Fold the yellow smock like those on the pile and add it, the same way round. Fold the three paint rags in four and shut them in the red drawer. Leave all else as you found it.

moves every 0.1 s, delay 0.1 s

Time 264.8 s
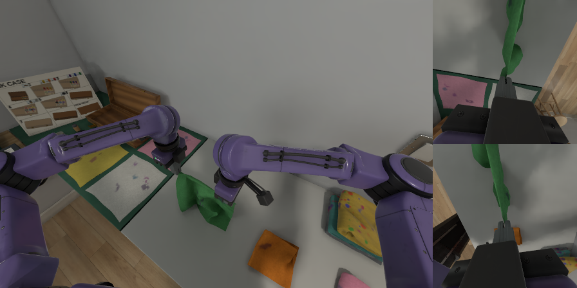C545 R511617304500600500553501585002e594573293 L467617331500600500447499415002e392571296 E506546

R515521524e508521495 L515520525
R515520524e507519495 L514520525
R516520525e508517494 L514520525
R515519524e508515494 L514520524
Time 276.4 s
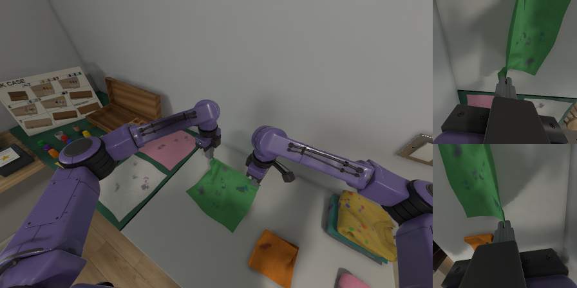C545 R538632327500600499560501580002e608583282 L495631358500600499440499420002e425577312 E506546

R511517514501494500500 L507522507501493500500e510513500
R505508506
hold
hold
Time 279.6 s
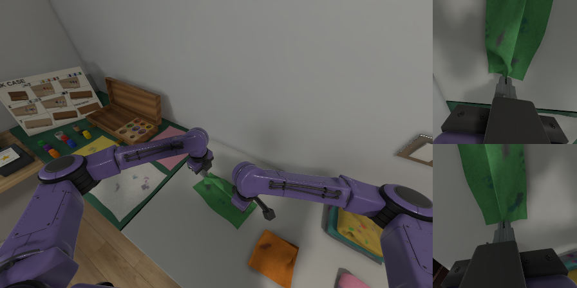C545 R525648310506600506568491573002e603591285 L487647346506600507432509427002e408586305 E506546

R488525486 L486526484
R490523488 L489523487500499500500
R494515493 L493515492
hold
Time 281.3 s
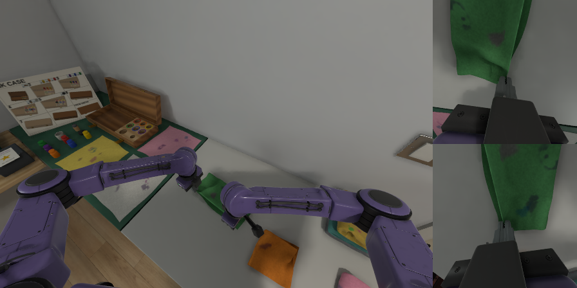C545 R518659303505600507563491577002e598598286 L477659336506600506437509423002e398591299 E506546

R500499498500499500512 L499500500500500501512
R499499497500499500522 L498500499500500501522
R498499496 L497500498
R497499494 L495499497
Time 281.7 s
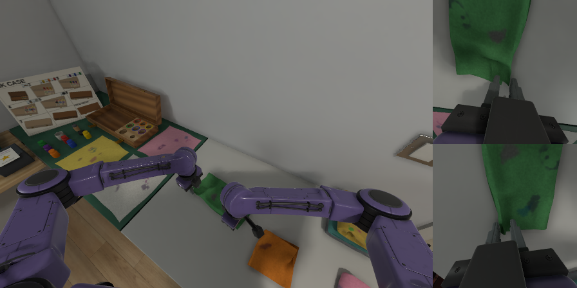C545 R518659302505600507563491577024e598597286 L477659336505600506437508423024e398591299 E506546

R496499493e497502501 L494499497
R496499492e497502501 L494499496
R496499493e497502501 L494499497
R496499493e497501501 L495499498
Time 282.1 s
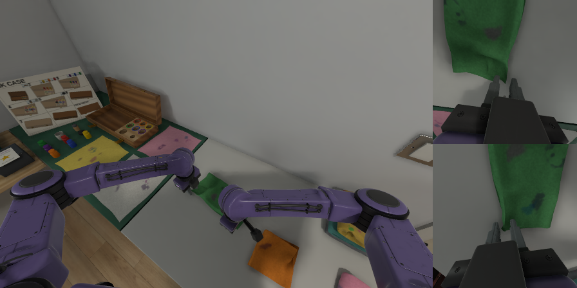C545 R517659300505600507563491577024e597598287 L475659335505600506437508423024e397590297 E506546

L497499499
R499500498
hold
L500500499
hold
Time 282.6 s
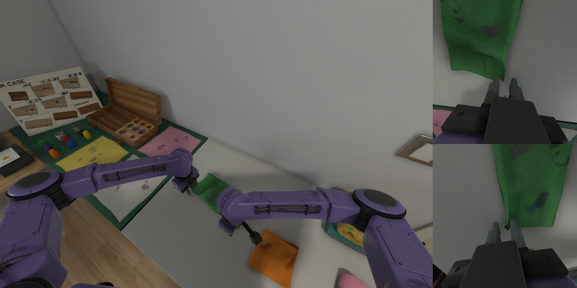C545 R516659299505600507563491577024e596598287 L474659335505600506437508423024e395590297 E506546

R500498500 L500498499
R500491500 L500486498
R501482500 L500473497
R503476500 L502468496500498500500e496488500
R504474500500501500500 L503472495500496500500
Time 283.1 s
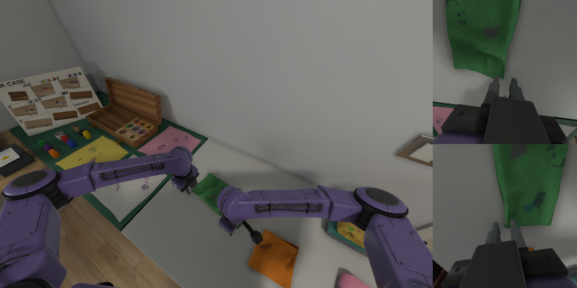C546 R516656298505600507563491577024e597596287 L474654334505600507437508423024e395588296 E506546

R506475500499502500500e506486501 L507479495499491500500
R508477501499504501500 L510484495498487501500
R513478501498507501500 L514489493497483501500
R519479500498509501500 L518490492497481501500
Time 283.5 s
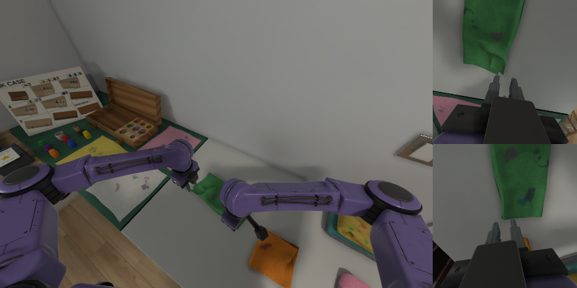C545 R518646299505600506565492576024e599590288 L476645332505600506445508417024e395584298 E506546

R525479500498511502500 L522491491498480501500
R531480500498511502500e530487480 L525492490498480501500e521493514
R536480501498511502500e533489474 L528493489497479501500e523494515
R540481501498511502500e534489470 L530495488497479501500e527494514
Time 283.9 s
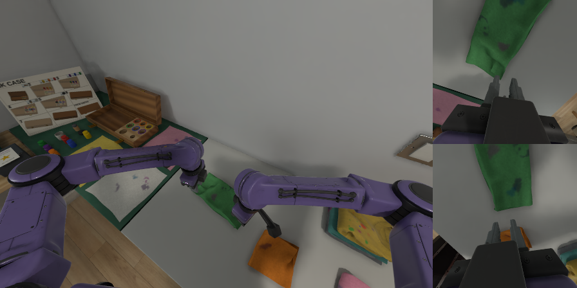C545 R525640299503600504573495569024e608584283 L482642329502600504464505407024e402581303 E506546

R541483501498512502500e534489466 L531496487497478501500e528492514
R542485501498512502500e533490462 L530497486498478501500
R541486501499512501500e528491463 L529498486499478500500
R540488501500512501500 L528500487500478500503
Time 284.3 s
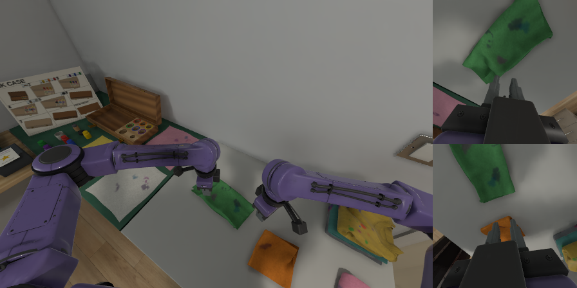C545 R539633299501600502582499557024e620580270 L493640325500600501491501400024e412578308 E506546

R538489501501513500500 L528501487500478500500
R538490501501513500503 L527501487500478500500
R537491501502512500500 L528501486501478500500e528493507
R537491501502512501500 L527502486501479500503e527496506
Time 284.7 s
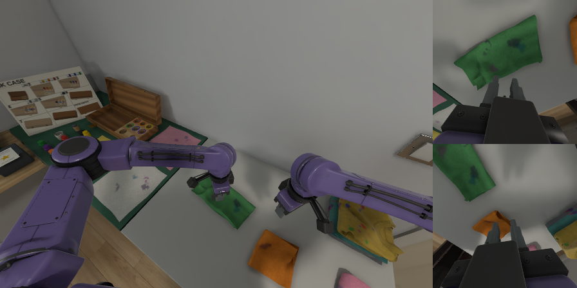C545 R555627299499600502591500542027e629577256 L504640319499600501522501403027e422574311 E506546

R535492501502511501500e510497464 L527502486501480500500
R534493501502511500500 L526503486501481500500
R533495501502510500500 L525504487501481500500
R532494501502510500503 L524504487501482500500
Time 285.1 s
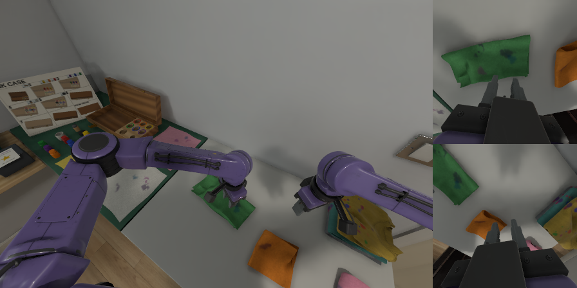C545 R569625299498600505596500528027e633576242 L514642314498600502547502412030e432573313 E506546

R530496501501509500500 L522505488501483500500
R529497500501509500500 L521505488501485500503
R526498501501508500500 L519505489500486499500e521499499
R523498501502507500500 L517504490500488499500e518501499
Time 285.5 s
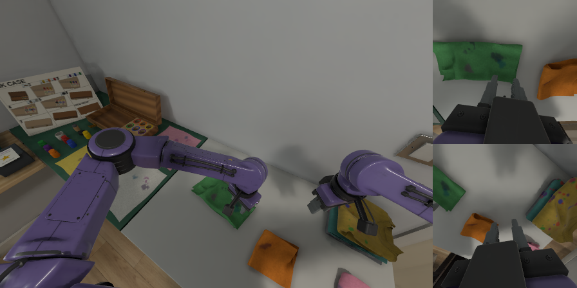C545 R580623300499600507599500516030e634574232 L523643309497600502565504425033e442570313 E506546

R515499500501505500500 L511503494500492500500e512501499
L505501497e505502500
Le500500500
hold
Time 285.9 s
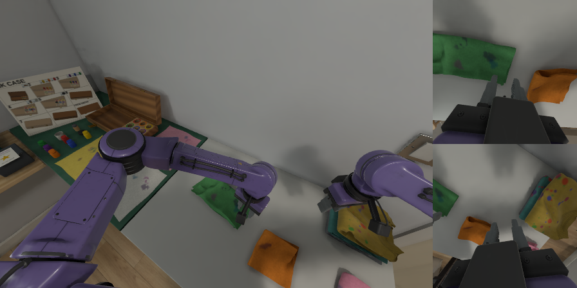C545 R586622300499600509600500509030e634574226 L527644307497600502574504432033e447570313 E506546

hold
hold
hold
hold
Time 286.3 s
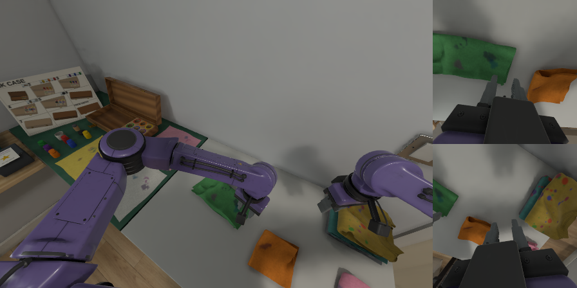C545 R586623300499600509600500509030e635574226 L527644307497600502574504432033e447570313 E506546

L501507501
L502515502
L503524503500501500500e504516501
L503527503e503519500
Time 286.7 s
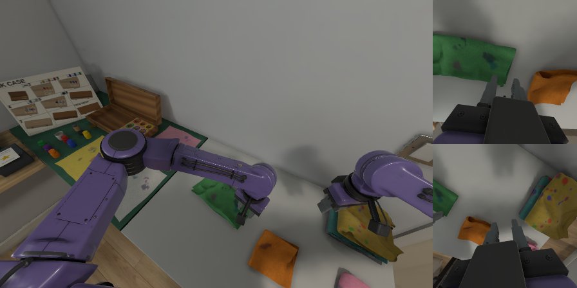C545 R586623300499600509600500509030e635574226 L528647307497600502574504432033e448571313 E506546

L502529502e504522499
L501529501500501499500
L501526500
L500523500
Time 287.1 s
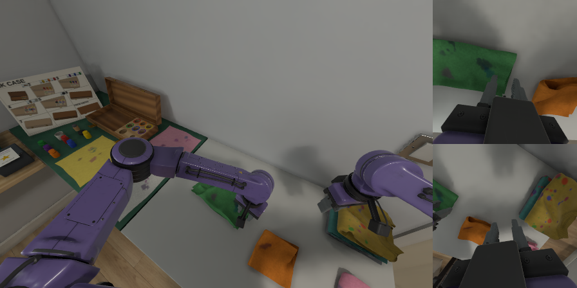C545 R586623300499600509600500509030e634574226 L529657308497600502573503432033e450579313 E506546

L500514500
hold
hold
R500500501 L500503500500500500500
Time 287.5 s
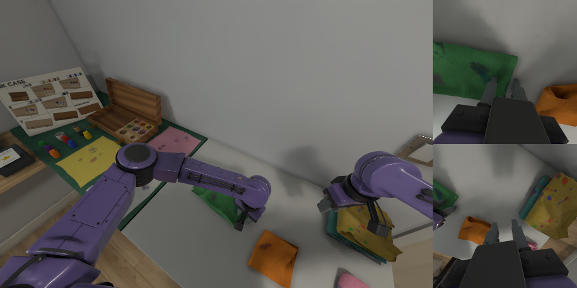C545 R586623300499600509600500509030e635574226 L529663308498600502572503431033e450582313 E506546

hold
hold
L499503501
L498503502500500500494
hold
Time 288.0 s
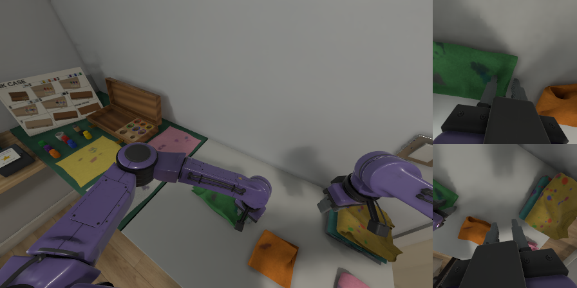C545 R586623300499600509600500509030e635574226 L529663308497600503572504431033e451582313 E506546

L497503502499500500493
L497503502
L497503503499500500490
L497503503500500500490
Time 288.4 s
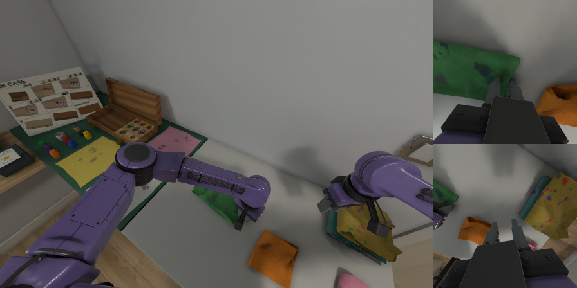C545 R586623300499600509600500509030e635574226 L528663309497600502572504431022e450582313 E506546

L497504502500500500497
L497503502
L497503502500500500495
L497504503500500500495
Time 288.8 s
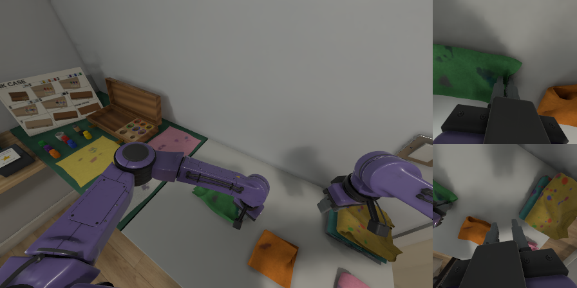C545 R586623300499600509600500509030e635574226 L528663309497600503572504431010e449582313 E506546

L497504502500500500503
L497504502500499500495
hold
hold
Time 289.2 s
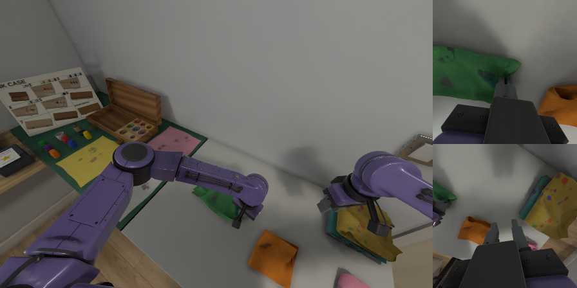C545 R586623300499600509600500509030e635574227 L527663310498600503572504431003e449582313 E506546

hold
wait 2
L496497502498500499500e492503501
L495490504497500498500e488500501
L493483506497500497500e484495502
